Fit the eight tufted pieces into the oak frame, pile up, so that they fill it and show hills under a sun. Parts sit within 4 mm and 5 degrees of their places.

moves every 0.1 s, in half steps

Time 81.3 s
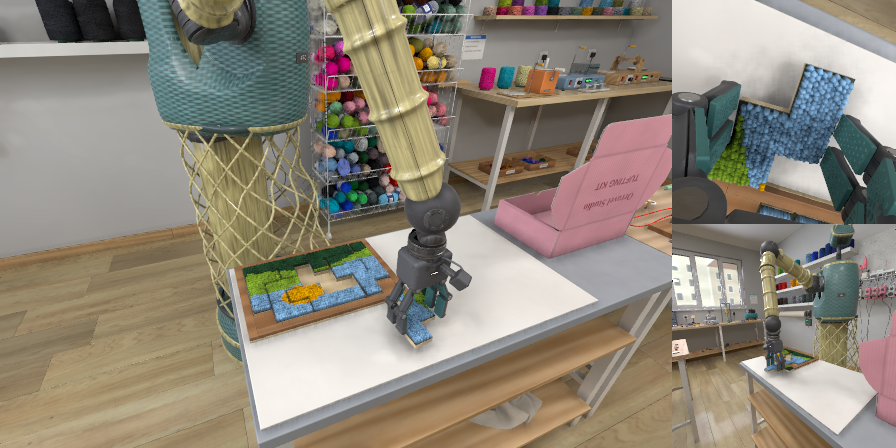C530 R537617369501600500410500457078e485452382

R475462523500472502500e481458506
R451474540500448500500e475460503
R431484556500428500500
R419492567500418500500
R419496569500416502500
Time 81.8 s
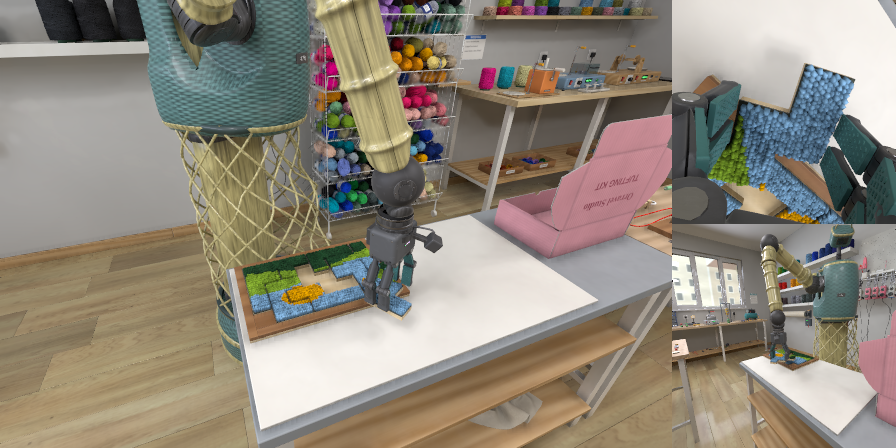C530 R523611380501600499443500418078e480441384

R426500563500422502500
R437498555500432502500
R442500547500440502500e529482526
R448502542502450502500e494496497
R453504537502456502500e459508471
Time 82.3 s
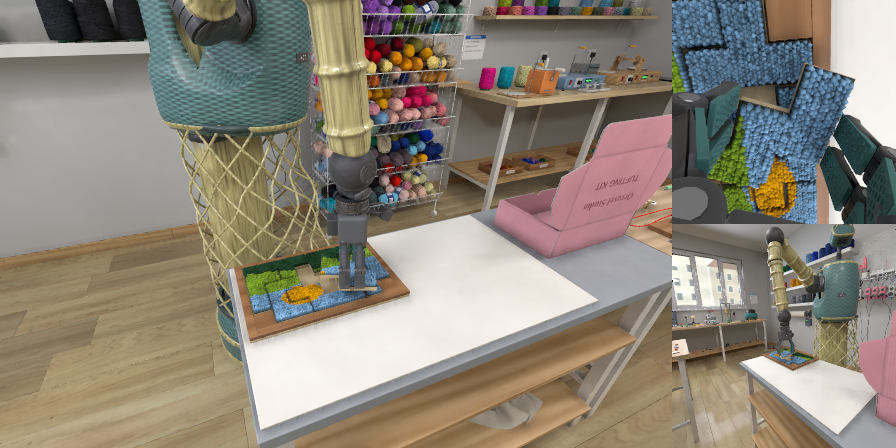C530 R506611394500600499502499400078e485435389

R456504533500456500500e450512466
R462510532500460500500e458518469
R470520531500466500500e465530470
R479522522500476500500
R489516511
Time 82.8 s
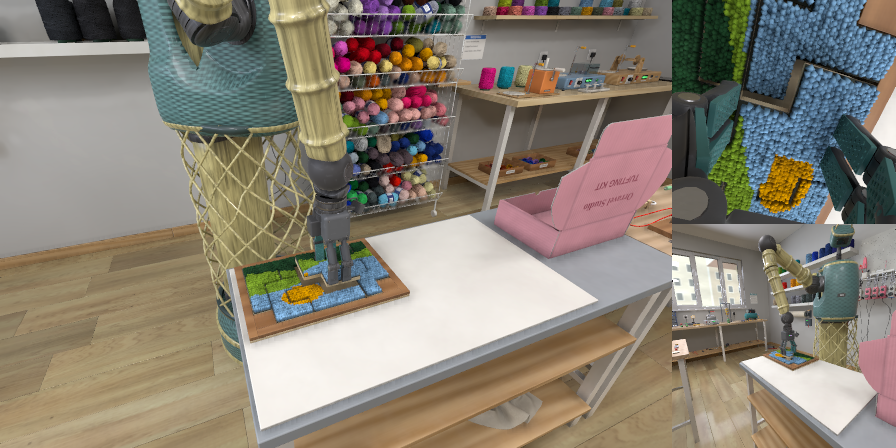C530 R496615402501600499535499407078e473441380

hold
R500500500
hold
hold
hold
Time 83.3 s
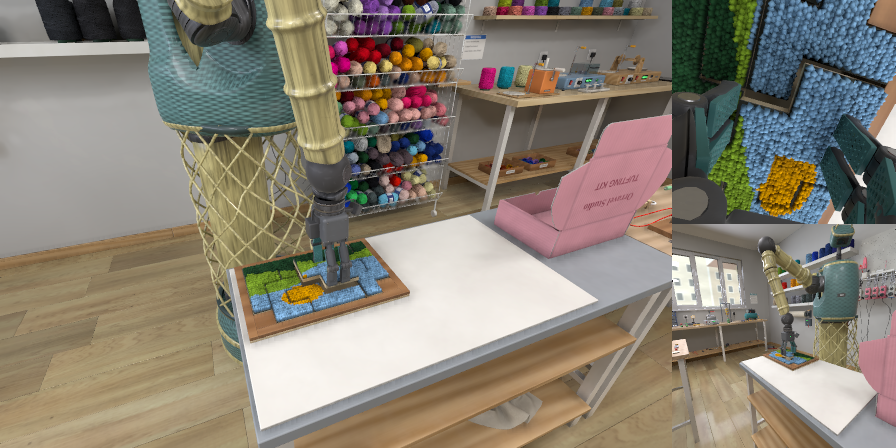C530 R496615402501600500536499407078e473442380

R500502500
R502504502
R502506502
R500508502
R500510500
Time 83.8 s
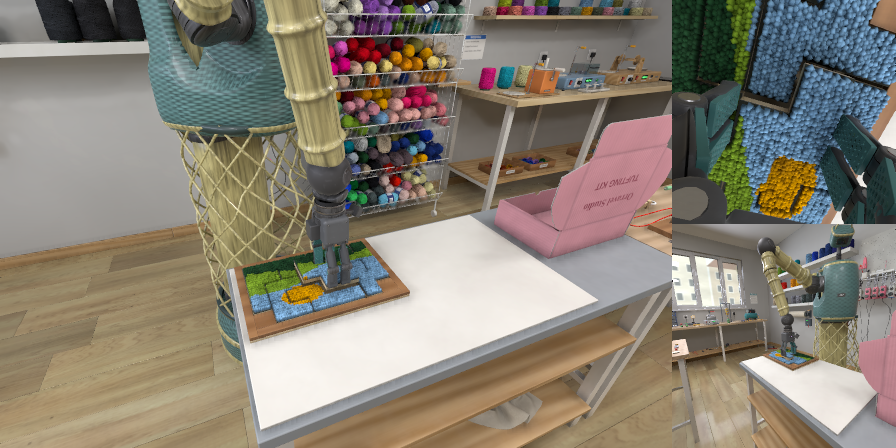C530 R496617402501600500536499407078e473444379

R500512500
R500512500
R500510502
R500506502
R500504500
